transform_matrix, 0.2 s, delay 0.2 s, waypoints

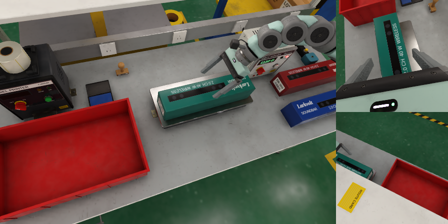R 412 -371 209, 58 0 -82, 0 -100 0, 110. Base. Camera 786 -16 867, -23 -38 -90, -94 32 11
matrix: 0.818 -0.001 0.575 0.412 -0.003 -1.000 0.001 -0.371 0.575 -0.003 -0.818 0.209; gripper: 0.110
base: 0.000 0.000 0.000

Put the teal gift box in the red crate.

matrix: 0.819 -0.001 0.575 0.412 -0.003 -1.000 0.002 -0.372 0.574 -0.003 -0.819 0.209
